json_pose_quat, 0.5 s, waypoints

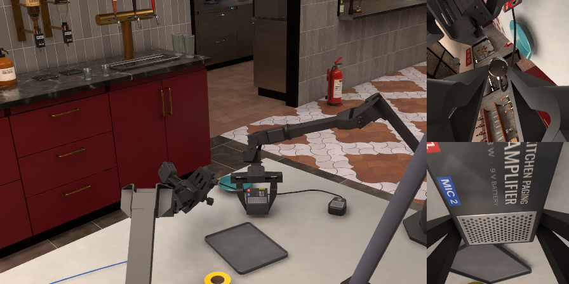R 462 -148 28, -17 13 -98, -66 -75 2, 65. L 554 -55 108, 39 -91 -15, 43 32 -85, 20. Camera -472 681 724, 75 -55 -36, -60 -80 -4
{"right": {"position": [0.462, -0.148, 0.028], "rotation": [0.029, -0.930, 0.353, 0.103], "gripper": 0.065}, "left": {"position": [0.554, -0.055, 0.108], "rotation": [0.298, 0.054, 0.755, -0.581], "gripper": 0.020}}

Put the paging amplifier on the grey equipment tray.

{"right": {"position": [0.446, -0.170, 0.098], "rotation": [0.040, -0.945, 0.313, 0.087], "gripper": 0.058}, "left": {"position": [0.539, -0.051, 0.104], "rotation": [0.299, 0.062, 0.758, -0.576], "gripper": 0.010}}
